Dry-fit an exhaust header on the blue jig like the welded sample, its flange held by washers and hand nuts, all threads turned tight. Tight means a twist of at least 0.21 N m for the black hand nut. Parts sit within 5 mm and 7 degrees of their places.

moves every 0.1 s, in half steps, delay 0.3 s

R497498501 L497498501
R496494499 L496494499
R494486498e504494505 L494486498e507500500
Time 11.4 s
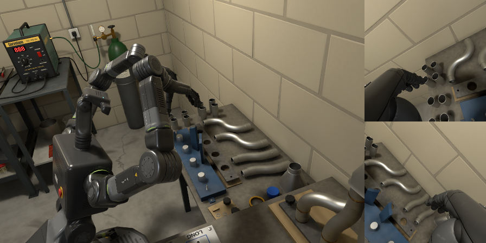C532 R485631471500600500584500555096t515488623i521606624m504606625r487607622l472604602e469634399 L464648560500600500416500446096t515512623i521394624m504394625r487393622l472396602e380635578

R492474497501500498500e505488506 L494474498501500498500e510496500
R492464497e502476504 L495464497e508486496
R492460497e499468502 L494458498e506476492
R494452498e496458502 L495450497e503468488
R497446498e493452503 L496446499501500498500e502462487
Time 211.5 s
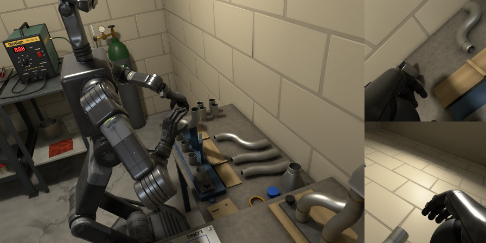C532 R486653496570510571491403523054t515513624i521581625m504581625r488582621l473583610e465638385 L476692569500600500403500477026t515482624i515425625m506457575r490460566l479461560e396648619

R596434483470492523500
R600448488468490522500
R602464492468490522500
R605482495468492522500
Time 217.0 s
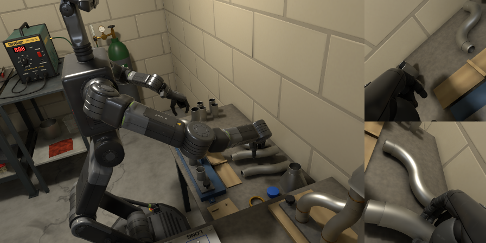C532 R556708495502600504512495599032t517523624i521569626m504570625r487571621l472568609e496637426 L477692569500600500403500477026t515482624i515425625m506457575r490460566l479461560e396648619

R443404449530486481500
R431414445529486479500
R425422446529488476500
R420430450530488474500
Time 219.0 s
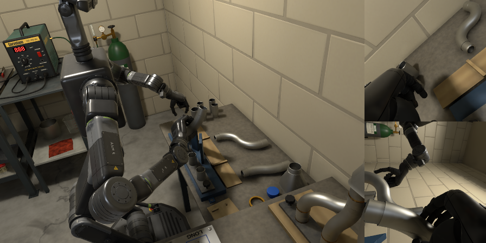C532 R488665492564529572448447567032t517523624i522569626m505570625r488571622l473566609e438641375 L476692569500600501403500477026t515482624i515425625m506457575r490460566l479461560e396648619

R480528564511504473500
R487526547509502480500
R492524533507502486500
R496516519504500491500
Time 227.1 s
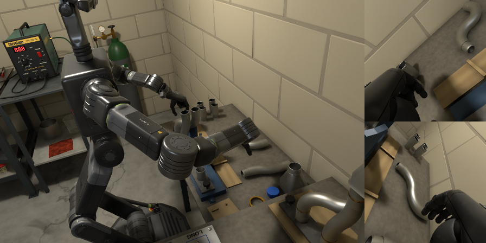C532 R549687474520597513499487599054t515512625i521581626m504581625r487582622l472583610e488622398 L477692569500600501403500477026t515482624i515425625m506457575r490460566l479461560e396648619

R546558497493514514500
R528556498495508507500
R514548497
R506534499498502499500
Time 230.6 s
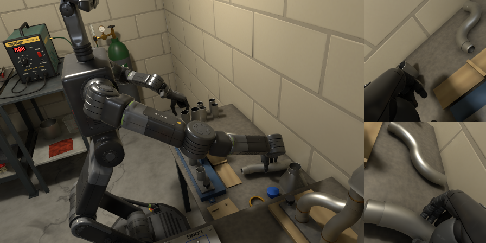C532 R564710473504600502512498599032t517523624i522569625m504570625r488571622l472567609e496633421 L477692569500600500403500477026t515482624i515425625m506457575r490460566l479461560e396648619

R454418478519482472500
R444426479520484470500
R439432480521484469500
R432440485521484469500
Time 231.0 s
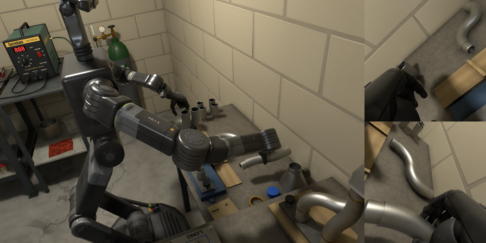C532 R560695470520597514500486599032t517523624i522569625m504570625r488571621l472567609e488628401 L477692569500600500403500477026t515482624i515425625m506457575r490460566l479461560e396648619

R430446489522484471500
R428454495522486471500
R426458498522488471500
R426464502521488469500
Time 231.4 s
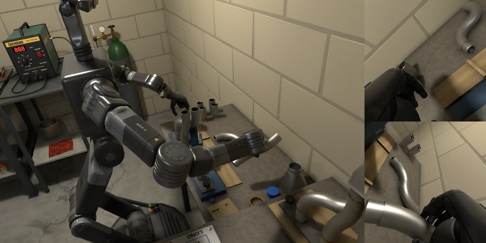C532 R548682467538587531485473595032t517523624i522569625m504570625r488571621l472567609e474624385 L477692569500600500403500477026t515482624i515425625m506457575r490460566l479461560e396648619

R425468507523488470500
R424472511523488470500
R424474516523488470500
R425478521523488470500t499531489l501500500
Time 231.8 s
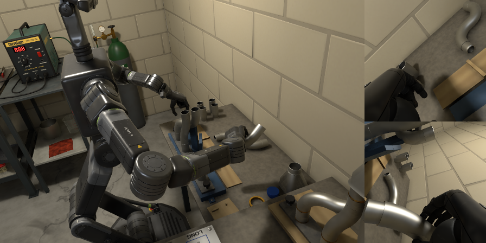C532 R534674467551572547471464588032t517523624i522569625m504570625r488570621l472567609e462622376 L477692569500600500403500477026t515482624i515425625m506457575r490460566l479461560e396648619

R424480526524490468500
R424484530526492469500
R423486532526492469500
R423492535526492469500
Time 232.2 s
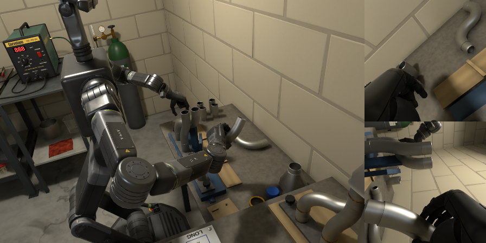C532 R520669471560552561456457579032t517523624i522569625m504570625r488570621l473567609e453622372 L477692569500600500403500477026t515482624i515425625m506457575r490460566l479461560e396648619

R425496539526492469500
R427504542524494473500e460564516
R433512541522494474500
R446522536520494477500
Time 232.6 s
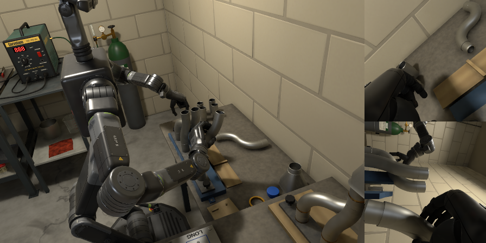C532 R504666477565527571443455569032t516522624i522569625m504570625r488570621l473567609e444631372 L477692569500600501403500477026t515482624i515425625m506457575r490460566l479461560e396648619

R460532531517496482500
R476534520510498490500
R487530513
R497518505
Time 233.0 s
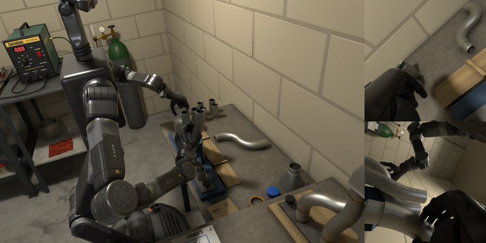C532 R492668485565504576433455559032t516522624i522569625m504570625r488570621l473567609e437644377 L476692569500600501403500477026t515482624i515425625m506457575r490460566l479461560e396648619

Rt498531489m501491497l499500500
hold
hold
hold
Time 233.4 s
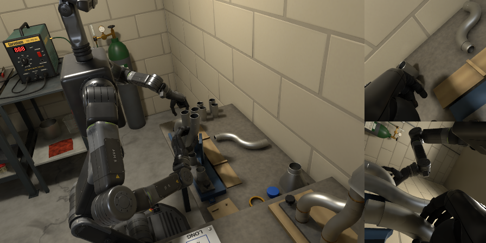C532 R489673487565500576431456558032t516522624i522569625m504570625r488570621l473567609e436648380 L476692569500600500403500477026t515482624i515425625m506457575r490460566l479461560e396648619

hold
R502498501
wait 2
R502498501
Ri498483495l501499500
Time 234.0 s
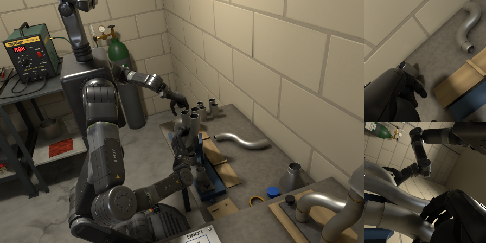C532 R490674487564500576431456558032t516522624i522568625m505570625r488571621l472567609e436648380 L476692569500600500403500477026t515482624i515425625m506457575r490460566l479461560e396648619

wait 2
R501500503499502497500
R501504503499504497500
R498506503498508496500
R498508503498508496500
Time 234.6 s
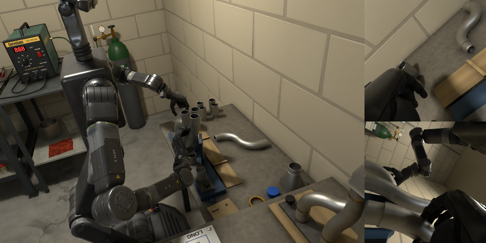C532 R490674487564500576431456558032t516522624i521568625m505570625r488570621l473566609e436648380 L476692569500600501403500477026t515482624i515425625m506457575r490460566l479461560e396648619

R498506503501508496500
R501506503
R501508503
R500510500498500499500
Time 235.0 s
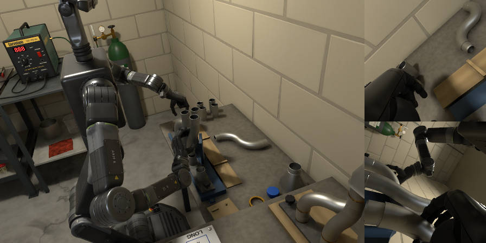C532 R490675487568499573433458562032t516522624i520568625m505570625r488570621l473566609e433650381 L476692569500600501403500477026t515482624i515425625m506457575r490460566l479461560e396648619

R500510500i500482495l499500500
R500510500
R502510501
R502510501
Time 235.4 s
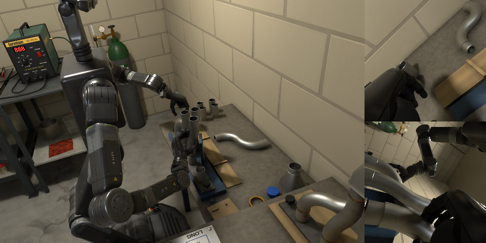C532 R490677487569498572434459563032t516522624i521568625m505570625r488570621l473566609e433651382 L476692569500600500403500477026t515482624i515425625m506457575r490460566l479461560e396648619

R501510503
R501510503
R502510501m500492498l501499500
R500510500
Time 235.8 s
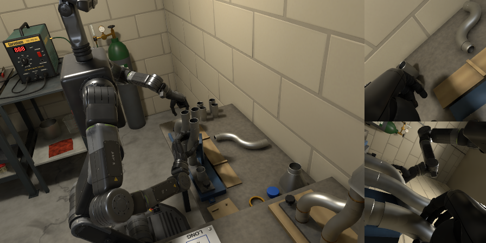C532 R489680487569498572434459563032t516522624i521568625m505570625r488571621l473567609e432653383 L476692569500600501403500477026t515482624i515425625m506457575r490460566l479461560e396648619

R500510500
R502508501
hold
hold
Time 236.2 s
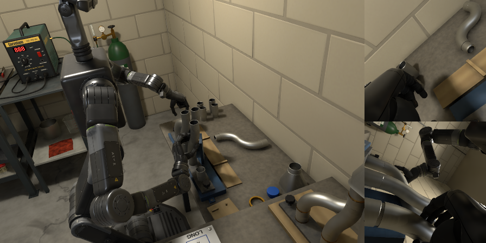C532 R489682487569498572433459563032t516522624i521568626m505570625r488571621l473566609e432654384 L476692569500600500403500477026t515482624i515425625m506457575r490460566l479461560e396648619

hold
R500500500t499516496i499491498m500496499r500498500
Rt501500500i500499500m500499500r500499500
Rt500499500i500501500m500501500r500501500l500501500
Rt500499500i500502500m500502500r500502500l500502500
Rt500499500i500502500m500503500r500503500l500503500
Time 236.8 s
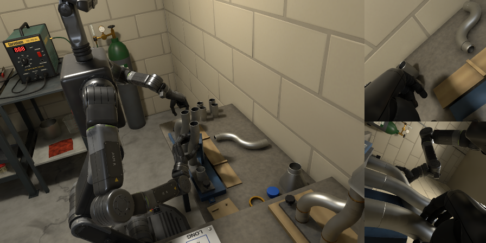C532 R489683487569498572433459562033t515521624i521569626m505570626r487571622l474566609e432654384 L476692569500600501403500477026t515482624i515425625m506457575r490460566l479461560e396648619

Rt500498500i500503500m500503500r500503500l500504500
Rt500493500i500508500m500508500r500508500l500512500
Rt500494500i500508500m500506500
Rt500496500r500504500l499509500
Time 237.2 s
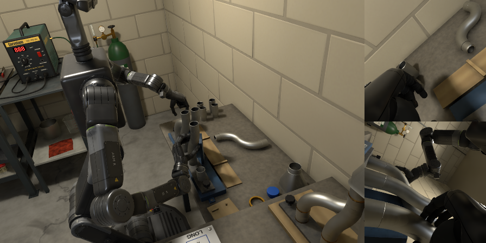C532 R489683487569498572433459563038t516519624i521571626m505573626r487574622l474569609e432654384 L476692569500600500403500477026t515482624i515425625m506457575r490460566l479461560e396648619

Rr500501500l499505500
hold
Rt500501500
hold
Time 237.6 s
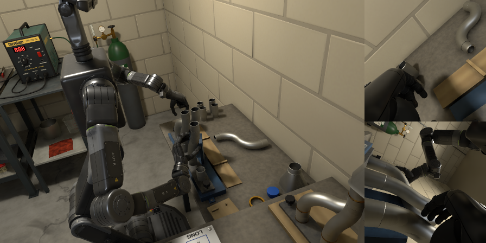C532 R489683487569498572433459563051t515513624i521579626m505579626r487580622l473581609e432654384 L476692569500600500403500477026t515482624i515425625m506457575r490460566l479461560e396648619

hold
R495500494
R486500485
R473500472
R464500461499498497500
R458500455500492490500t500498500i500502500m499502500r500502500l500502500
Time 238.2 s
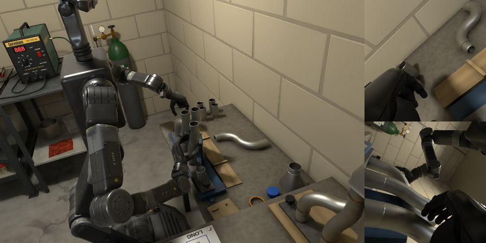C532 R488683486569498572434459563050t515514624i521579626m505579626r487580622l473582609e431653383 L476692569500600500403500477026t515482624i515425625m506457575r490460566l479461560e396648619

R461498454501484481500
R472500464502482479500
R486500481
hold
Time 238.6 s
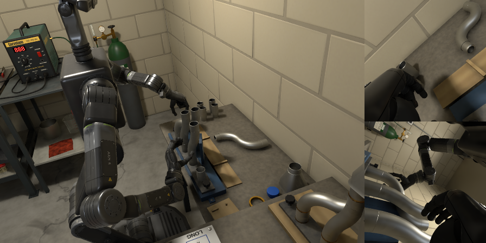C532 R480683478565494576428464559052t515513624i521581626m504581626r487581622l473584609e429647378 L476692569500600500403500477026t515482624i515425625m506457575r490460566l479461560e396648619

hold
hold
hold
hold
R503500502
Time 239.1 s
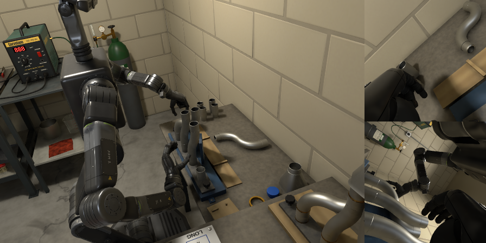C532 R478683475561490579423467555053t515513624i521581626m504581626r487582622l473584609e429646377 L476692569500600501403500477026t515482624i515425625m506457575r490460566l479461560e396648619

hold
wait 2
R489496485501490488500
R475492469501480477500
R469486457501474470500
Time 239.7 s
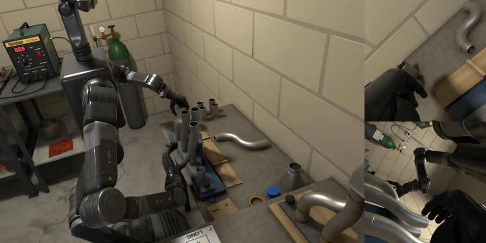C532 R478683475561490579423467555053t515513624i521581626m504581626r487582622l473584609e429646378 L476692569500600501403500477026t515482624i515425625m506457575r490460566l479461560e396648619

R471480458501472470500
R474472463501472470500
R481466468501472470500
R488458475501474470500
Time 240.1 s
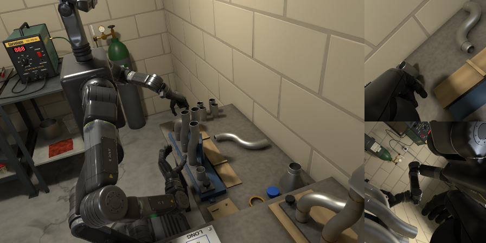C532 R472680468545480587411482542053t515513624i521581626m504581626r487582622l473584609e433641375 L476692569500600501403500477026t515482624i515425625m506457575r490460566l479461560e396648619

R495452482501474470500
R504446491501474470500
R511446498503474471500
R517446504503472471500
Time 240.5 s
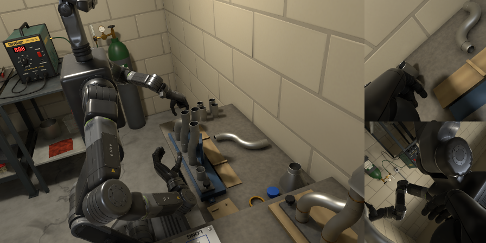C532 R468672463523471593403501524053t515513624i521581626m504581626r487582622l473584609e438633372 L476692569500600501403500477026t515482624i515425625m506457575r490460566l479461560e396648619

R522446507501472470500
R527448514501474470500
R529450518501474470500
R531452521503474471500
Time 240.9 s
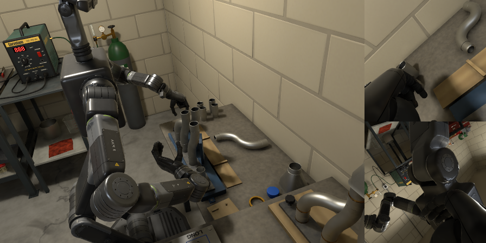C532 R470662463499468595403522506053t515513624i521581626m504581626r487582622l473584609e444630372 L476692569500600501403500477026t515482624i515425625m506457575r490460566l479461560e396648619

R533452523501474470500
R535454524501474470500
R536454525501474470500
R537456528503474471500
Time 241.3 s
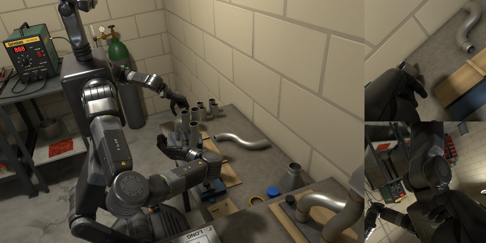C532 R475652466475469592410542489053t515513624i521581626m504581626r487582622l473584609e452635376 L476692569500600501403500477026t515482624i515425625m506457575r490460566l479461560e396648619

R539458529503476471500
R539460532503474471500e571510556
R539462532501474470500e576490552
R541462533501474470500e580472550
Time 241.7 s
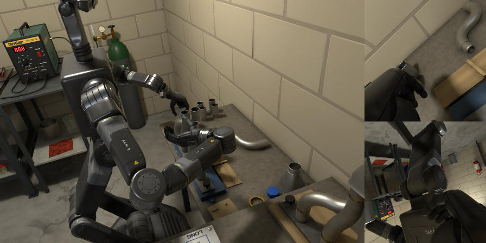C532 R481644471453476585424560475053t515513624i521581626m504581626r487582622l473584609e464641386 L477692569500600501403500477026t515482624i515425625m506457575r490460566l479461560e396648619

R542462534504476469500e577462550
R541462535504476469500e573456552
R541464535504474469500e570440550
R543466537503474468500e568420546
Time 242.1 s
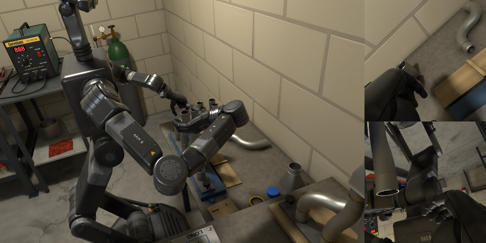C532 R489637476434486574444574464053t515513624i521581626m504581626r487582622l473584609e479637397 L477692569500600501403500477026t515482624i515425625m506457575r490460566l479461560e396648619

R545468538501476470500e563406546
R545470540503476468500e555404547
R545472540503476468500e549406555
R545472540503474468500e540408559
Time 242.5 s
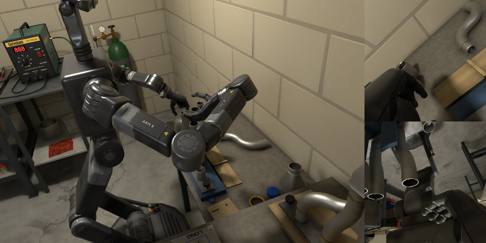C532 R497631483420500560468585458053t515513624i521581626m504581626r487582622l473584609e493622407 L477692569500600501403500477026t515482624i515425625m506457575r490460566l479461560e396648619

R547474542504474469500e532416563
R547478544504476469500e528428570
R547482544504476469500e522436571
R546486546503474468500e514440572
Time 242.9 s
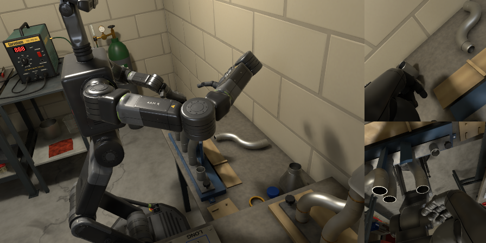C532 R506627491412517545495590456053t515513624i521581626m504581626r487582622l473584609e502604419 L477692569500600500403500477026t515482624i515425625m506457575r490460566l479461560e396648619

R548488547504474469500e510450574
R549494548504474469500e506460577
R551496547504476469500
R551504547505476467500
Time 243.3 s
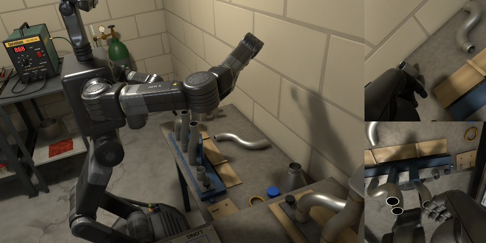C532 R516625499411535530521589460053t515513624i521581626m504581626r487582622l473584609e505593434 L477692569500600500403500477026t515482624i515425625m506457575r490460566l479461560e396648619

R549510548507474468500
R551518549507474468500
R549524548506474470500
R549532548504474469500
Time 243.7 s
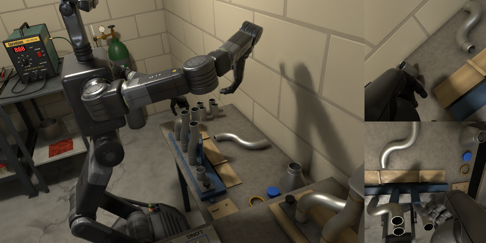C532 R527626509416552516546583469053t515513624i521581626m504581626r487582622l473584609e505588449 L477692569500600500403500477026t515482624i515425625m506457575r490460566l479461560e396648619

R548542547507474468500
R543552547507474468500
R541562543509476470500
R536572539509474470500
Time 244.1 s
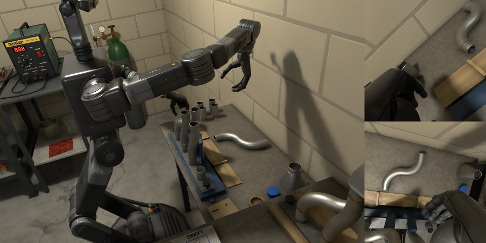C532 R538633518427568503567572483054t515513624i521581626m504581626r487582622l473584609e503588462 L477692569500600500403500477026t515482624i515425625m506457575r490460566l479461560e396648619

R534580535509474470500
R526590532509474470500
R521600529510474471500
R513610523509474472500
